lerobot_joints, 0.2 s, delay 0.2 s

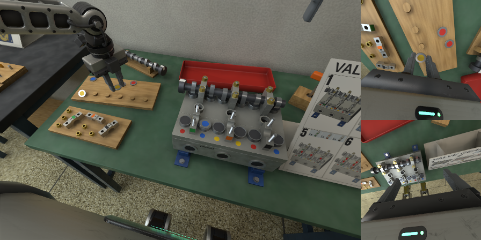R joints 128 33 -108 82 -60 99 -134, 468 -178 349, 0 0 -100, 0 -100 0, 110. L joints 103 56 -120 90 -83 71 -87, 475 340 83, 1 1 -100, 88 -47 0, 27. Torso joints 377. Base. Head 14 53. Camera 112 19 461, 58 15 -80, 25 -97 0
{"right_j1.pos": 128.0, "right_j2.pos": 33.2, "right_j3.pos": -108.1, "right_j4.pos": 81.7, "right_j5.pos": -59.7, "right_j6.pos": 98.6, "right_j7.pos": -134.2, "right_grip.pos": 100, "left_j1.pos": 103.2, "left_j2.pos": 56.2, "left_j3.pos": -119.9, "left_j4.pos": 89.8, "left_j5.pos": -82.7, "left_j6.pos": 71.2, "left_j7.pos": -87.3, "left_grip.pos": 24, "t1.pos": 376.6, "forward.pos": 0.0, "left.pos": 0.0, "turn_left.pos": 0.0, "pan.pos": 14.5, "tilt.pos": 53.4}

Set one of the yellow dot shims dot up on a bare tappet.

{"right_j1.pos": 128.0, "right_j2.pos": 33.2, "right_j3.pos": -108.1, "right_j4.pos": 81.7, "right_j5.pos": -59.7, "right_j6.pos": 98.6, "right_j7.pos": -134.3, "right_grip.pos": 100, "left_j1.pos": 109.4, "left_j2.pos": 56.0, "left_j3.pos": -117.2, "left_j4.pos": 107.2, "left_j5.pos": -82.8, "left_j6.pos": 76.7, "left_j7.pos": -64.3, "left_grip.pos": 0, "t1.pos": 376.6, "forward.pos": -0.1, "left.pos": 0.0, "turn_left.pos": 0.0, "pan.pos": 14.4, "tilt.pos": 53.3}
